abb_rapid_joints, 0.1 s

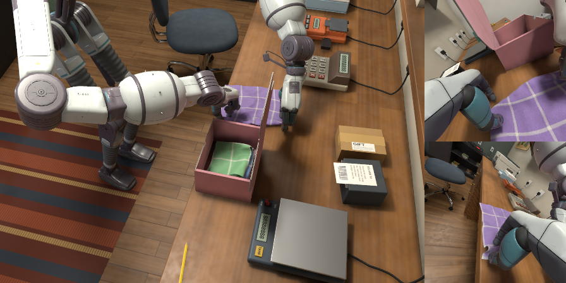R joints 76 51 -77 103 82 -44 -34, 639 -122 771, 5 1 -100, 25 97 3, 9, tips 21 37 153, 23 79 155, 9 54 93. L joints 104 18 -112 65 113 -31 -31, 830 -51 771, -4 1 -100, -43 90 3, 23, tips 21 -28 153, 22 -89 154, 8 -54 93. Torso joints 477. Base. Camera 1004 -1024 1743, -28 60 -75, 91 42 0
T_ROB_R: MoveAbsJ [76.1,50.8,-76.9,102.6,82.4,-44.1,-34.0], vmax, fine, tool0;
T_ROB_R: g_MoveTo 9.3;
T_ROB_R: Set_thumb [20.8,37.1,153.0];
T_ROB_R: Set_index [23.2,79.5,154.9];
T_ROB_R: Set_middle [8.7,54.2,93.0];
T_ROB_L: MoveAbsJ [103.7,18.3,-112.0,64.9,113.5,-31.5,-31.0], vmax, fine, tool0;
T_ROB_L: g_MoveTo 22.7;
T_ROB_L: Set_thumb [21.1,-28.5,153.1];
T_ROB_L: Set_index [22.2,-89.1,154.3];
T_ROB_L: Set_middle [8.2,-54.0,93.1];
Set_torso [476.8];
Set_base [0.0,0.0,0.0];

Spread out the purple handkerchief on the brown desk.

T_ROB_R: MoveAbsJ [76.0,51.1,-76.8,102.7,82.7,-44.2,-34.5], vmax, fine, tool0;
T_ROB_R: g_MoveTo 15.3;
T_ROB_R: Set_thumb [21.9,32.3,153.0];
T_ROB_R: Set_index [23.2,82.1,154.9];
T_ROB_R: Set_middle [8.7,54.5,92.3];
T_ROB_L: MoveAbsJ [103.6,17.8,-111.9,64.3,113.5,-31.7,-31.1], vmax, fine, tool0;
T_ROB_L: g_MoveTo 30.5;
T_ROB_L: Set_thumb [21.1,-23.7,153.1];
T_ROB_L: Set_index [20.7,-97.1,154.3];
T_ROB_L: Set_middle [8.1,-54.1,92.7];
Set_base [0.0,-0.1,0.0];
